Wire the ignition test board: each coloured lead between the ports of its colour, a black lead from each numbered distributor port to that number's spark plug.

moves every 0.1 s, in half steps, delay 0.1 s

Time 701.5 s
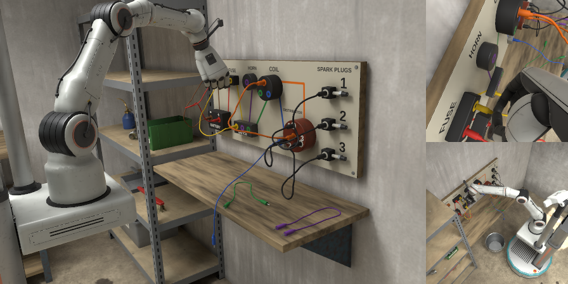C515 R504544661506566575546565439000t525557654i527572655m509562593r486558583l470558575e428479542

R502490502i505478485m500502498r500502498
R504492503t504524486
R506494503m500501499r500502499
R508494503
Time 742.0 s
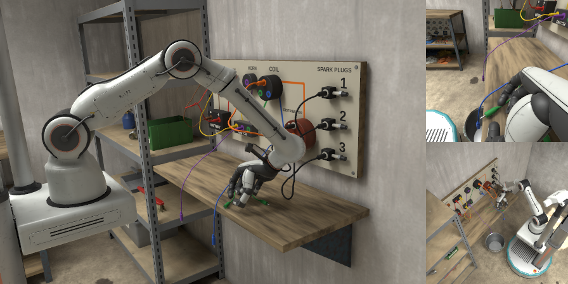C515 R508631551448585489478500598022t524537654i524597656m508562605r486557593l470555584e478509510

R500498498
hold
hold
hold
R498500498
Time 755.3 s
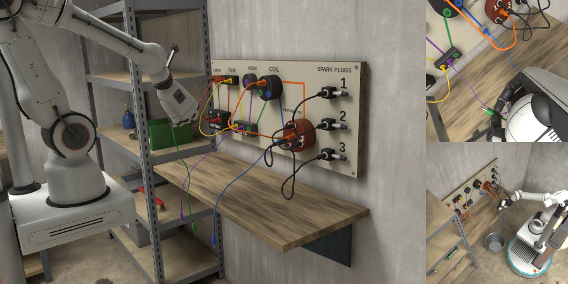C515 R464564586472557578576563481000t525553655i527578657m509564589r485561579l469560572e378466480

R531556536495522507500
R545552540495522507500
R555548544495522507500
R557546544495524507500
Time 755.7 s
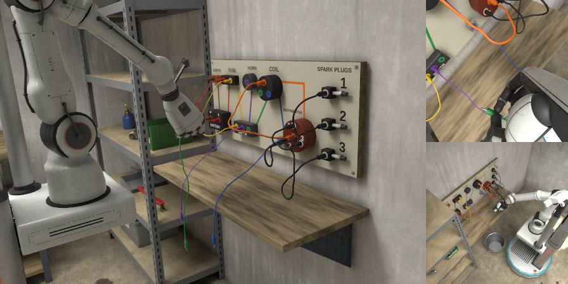C515 R472576596481558579568566468000t525553655i527578657m509564589r485561579l469560572e393463490

R557544544495524507500
R555542544495522507500
R556536546495522507500
R560530550495524507500
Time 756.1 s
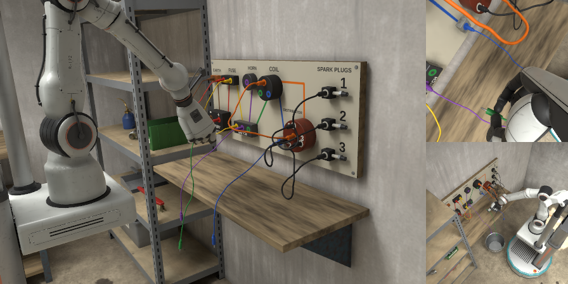C515 R484585606490560580557569455000t525553655i527578657m509564589r485561579l469560572e409463505

R567526559495526507500
R570522564495526509500
R572516564495526507500
R563510555497522506500
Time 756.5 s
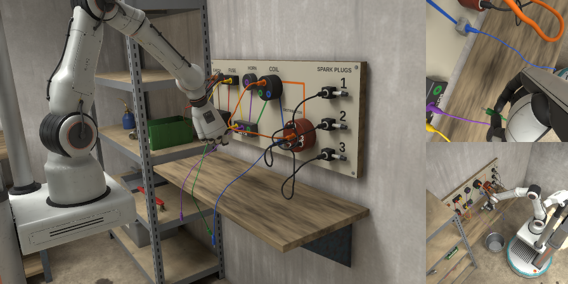C515 R499591621501563578543570443000t525553655i527578657m509564589r485561579l469560572e422468521

R553506543499514504500
R539504527500506502500
R523502511
Rt504524486i505476484
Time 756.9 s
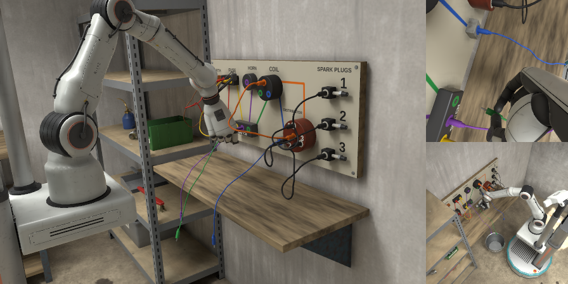C515 R510593630505564576535570438000t525553655i527578657m509564589r485561579l469560572e431475531

Rt504522488i504479486m500500499r500500499
R498498498t503518491i503482489m500501498r500501498l500501499
R498498498t502513493i503486492m500501497
Rt502512494i502487493m500501499
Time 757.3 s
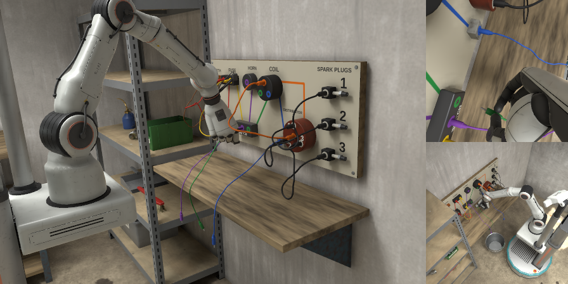C515 R510593630506564577536570439000t526553655i527578657m509564588r485562579l468560571e432476532

Rm500500501l501499500
Rr500500501l501499501
hold
hold
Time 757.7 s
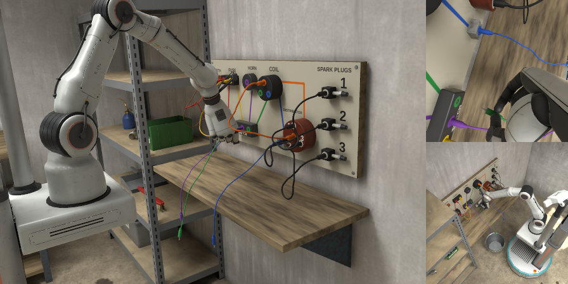C515 R510593630506564577536570439000t526552655i526578657m509565588r486562579l468560571e432475532

hold
hold
hold
hold
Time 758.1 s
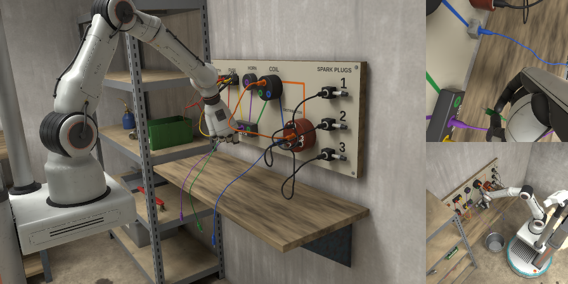C515 R510593630506564577536570439000t526552655i526578657m509565588r486562579l468560572e432475532

hold
hold
hold
hold
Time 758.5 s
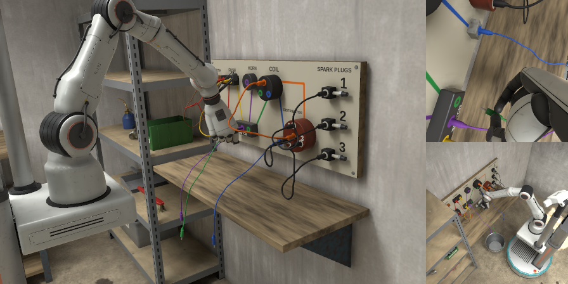C515 R510593630506564577536570439000t526552655i526578657m509565588r486562579l468560572e432475532

hold
hold
hold
hold
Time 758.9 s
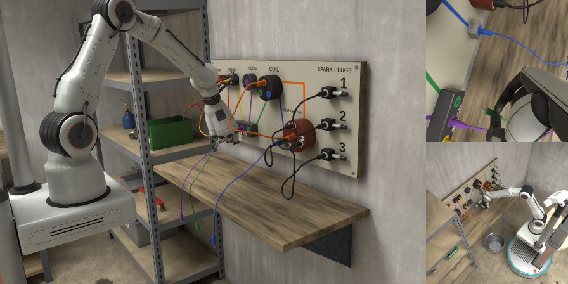C515 R510593630506564577536570439000t526552655i526578657m509565588r486562579l468560572e432475532

hold
hold
hold
hold
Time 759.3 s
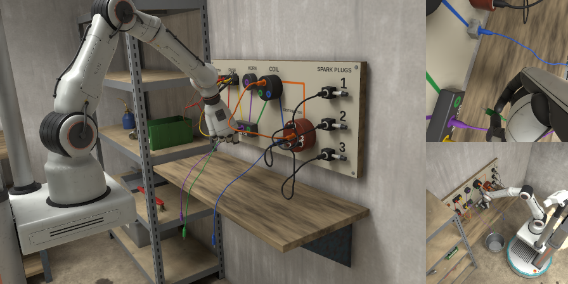C515 R510593630506564577536570439000t526552655i526578657m509565588r486562579l468560572e432475532

hold
hold
hold
hold
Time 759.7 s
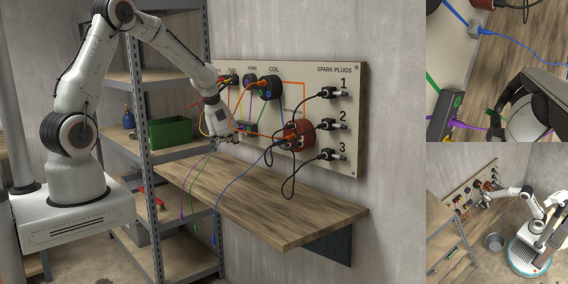C515 R510593630506564577536570439000t526552655i526578657m509565588r486562579l468560572e432475532

hold
hold
hold
hold
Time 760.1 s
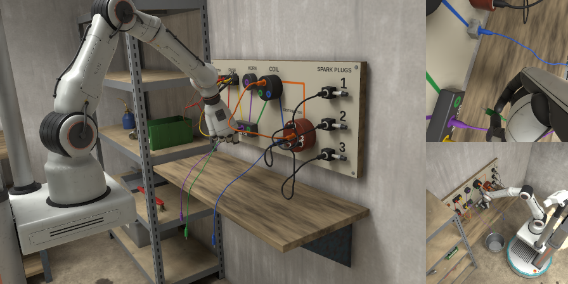C515 R510593630506564577536570439000t526552655i526578657m509565588r486562579l468560572e432475532

hold
hold
hold
hold
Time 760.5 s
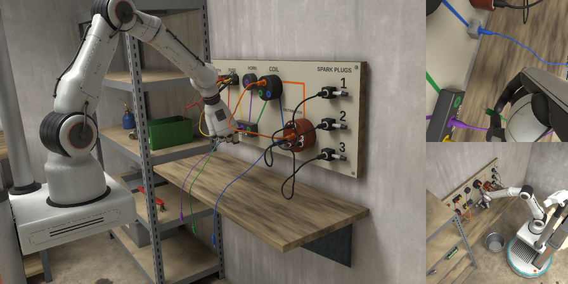C515 R510593630506564577536570439000t526552655i526578657m509565588r486562579l468560572e432475532

hold
hold
hold
hold
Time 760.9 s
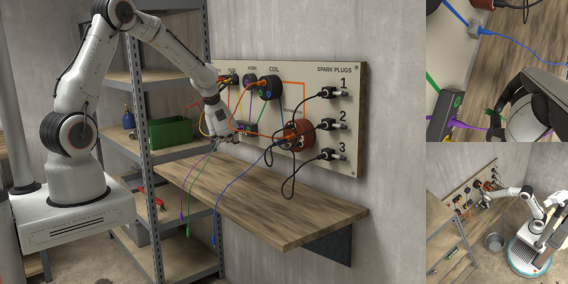C515 R510593630506564577536570439000t526552655i526578657m509565588r486562579l468560572e432475532

hold
hold
hold
hold
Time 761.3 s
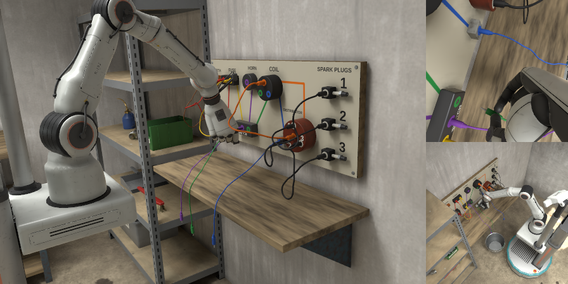C515 R510593630506564577536570439000t526552655i526578657m509565588r486562579l468560572e432475532

hold
hold
hold
hold
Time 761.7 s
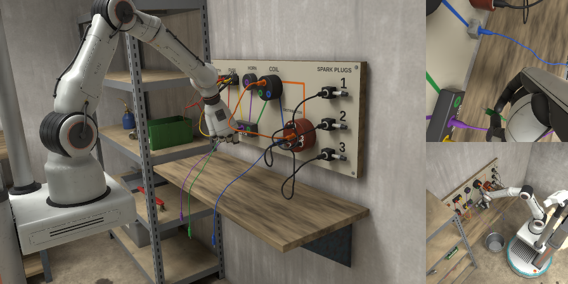C515 R510593630506564577536570439000t526552655i526578657m509565588r486562579l468560572e432475532

hold
hold
hold
hold
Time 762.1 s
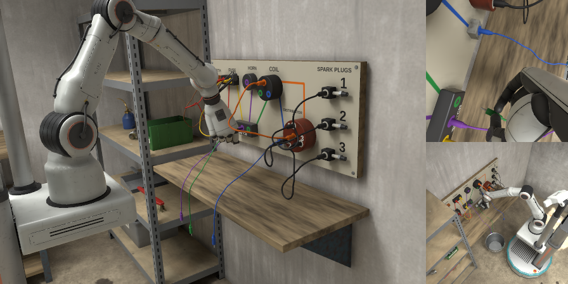C515 R510593630506564577536570439000t526552655i526578657m509565588r486562579l468560572e432475532

hold
hold
hold
hold
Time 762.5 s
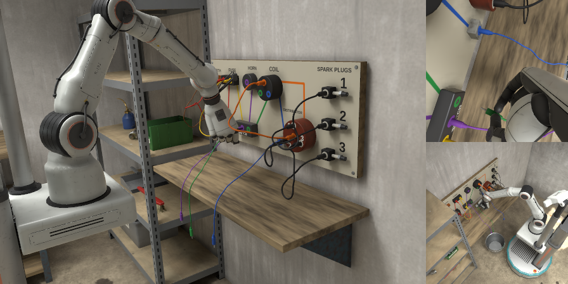C515 R510593630506564577536570439000t526552655i526578657m509565588r486562579l468560572e432475532

hold
hold
hold
hold
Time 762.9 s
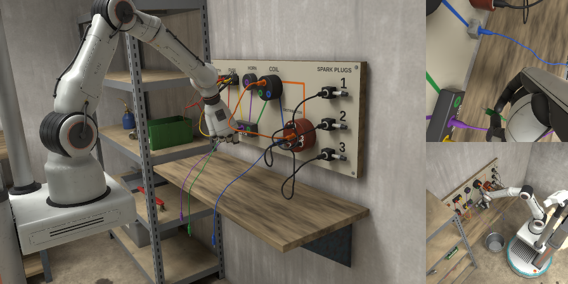C515 R510593630506564577536570439000t526552655i526578657m509565588r486562579l468560572e432475532

hold
hold
hold
Rt501512494
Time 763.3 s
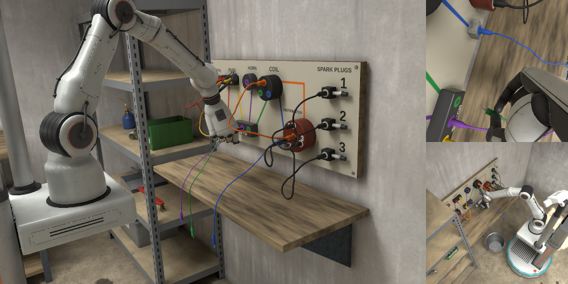C515 R510593630506564577536570439000t526552655i526578657m509565588r486562579l468560572e432475532

hold
hold
hold
R519496507497494504500
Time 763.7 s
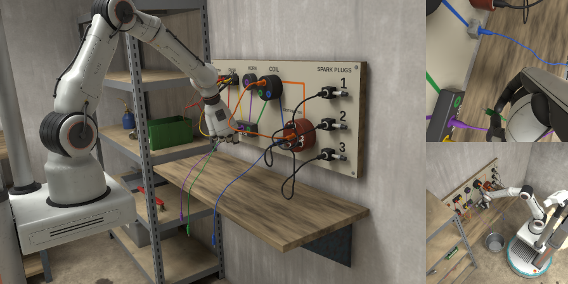C515 R510593630506564577536570439000t525552655i526578657m509565588r486562579l468560572e432475532

R538494515495484509500
R546496518494480511500t501515493i503485491m500499501
R540496517497482510500t502518491i504483489
R531494512499486508500t502520489i504480487
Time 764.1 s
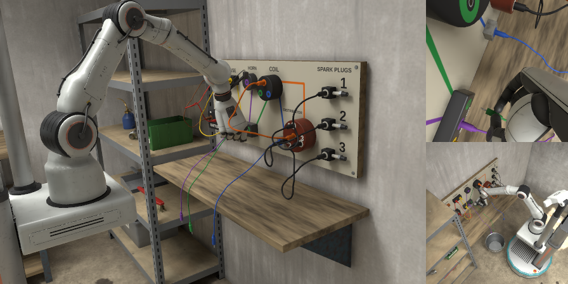C515 R517592633493567574538570440000t525552655i526578657m509564589r486562579l468560572e438480535

R519494507499492504500t503523487i505478485
R510498501500496502500t503525486i505476484
Rt503526485i505475483
hold
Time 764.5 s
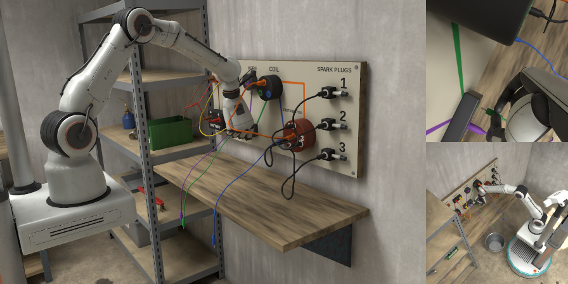C515 R520592635487568573539571441000t525553655i526578657m509564589r486562579l468560572e443485538

hold
hold
hold
hold
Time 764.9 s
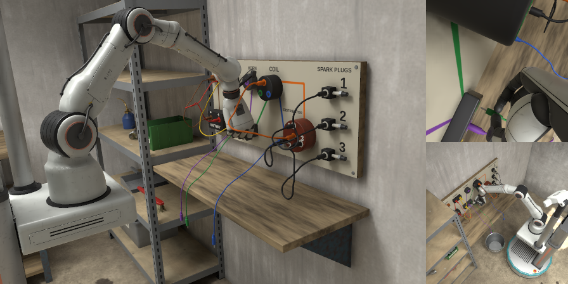C515 R520592635487567573539571441000t525553655i527578657m509564589r486562579l468560572e443485538

hold
hold
hold
R500498498
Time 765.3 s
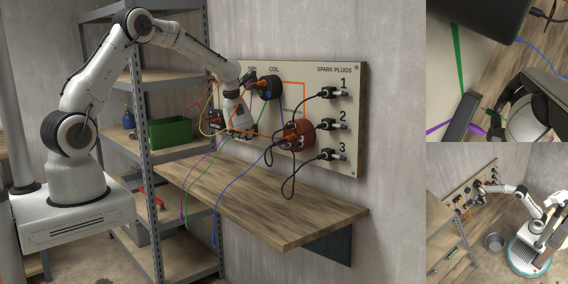C515 R520592635487567573539571441000t525553655i527578657m509564589r486562579l468560572e443485538

R504498501
R506498503
R506498501
R506498501
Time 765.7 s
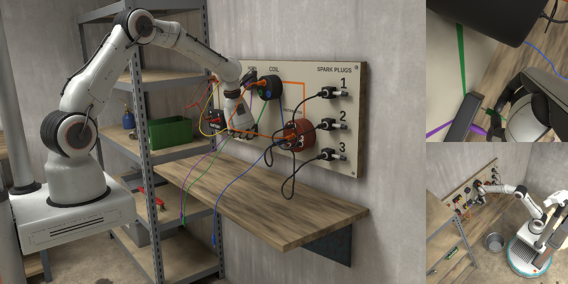C515 R521592636487567573539571441000t525553655i527578657m509564589r486562579l468560572e444485538

hold
R504498499
R504498499
R506498501
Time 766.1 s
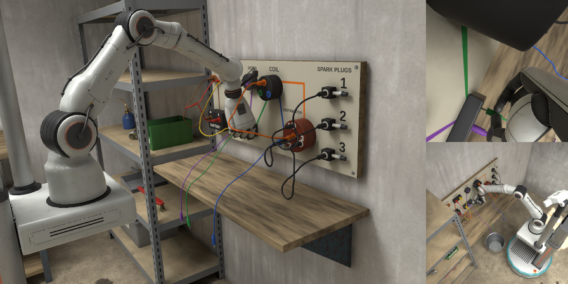C515 R522592636487567573539571441000t525553655i527578657m509564589r486562579l468560572e444486539

hold
hold
hold
hold
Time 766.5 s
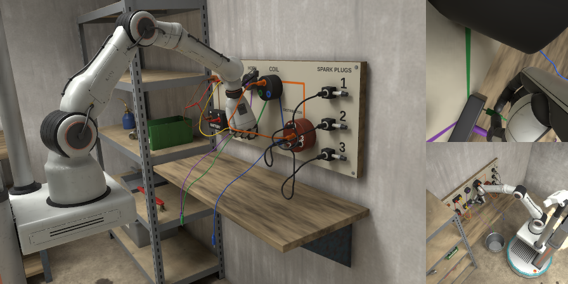C515 R523592637487567573539571441000t525553655i527578657m509564589r486562579l468560572e445487539

hold
hold
hold
hold
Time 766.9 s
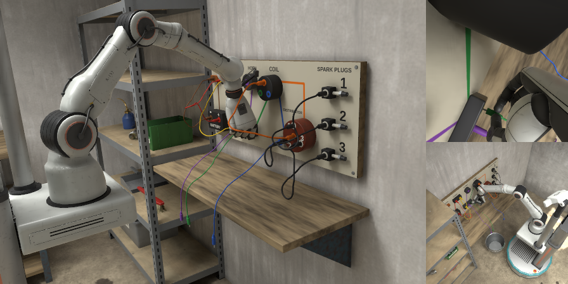C515 R523592637487567573539571441000t525553655i527578657m509564589r486562579l468560572e445487539

R499496496500500500500
R501494496498500502500
R504494499497500504500
R506494501
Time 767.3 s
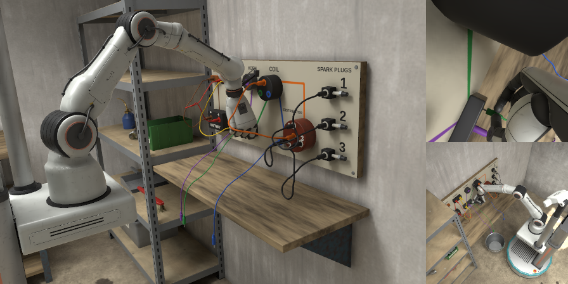C515 R523591637486568572538571440000t525553655i526578657m509564589r486562579l468560572e445487539

R510494501500498500500
R510494501
R512494504
R514494504
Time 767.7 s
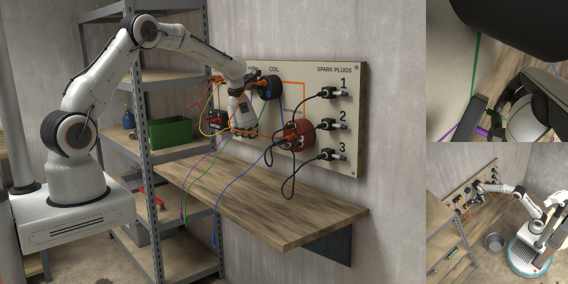C515 R524591638485569571537571440000t524553655i526578658m509564589r486562579l468560572e447489541

R514494504
R515494506
Rt506525485i506474482
Rt504525484i505475482
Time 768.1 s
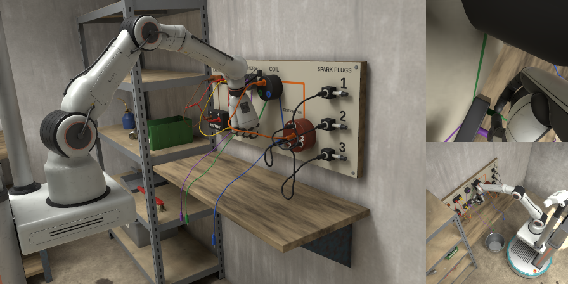C515 R525591638485569571537571440000t523553655i526578658m509564589r486562579l468560572e447490541

hold
hold
hold
hold
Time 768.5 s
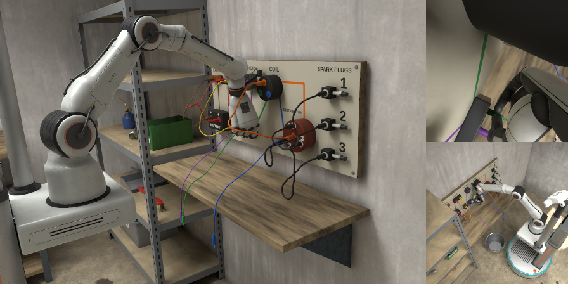C515 R525591638485568571537571440000t523553655i526578658m509564589r486562579l468560572e447490541

hold
hold
hold
hold
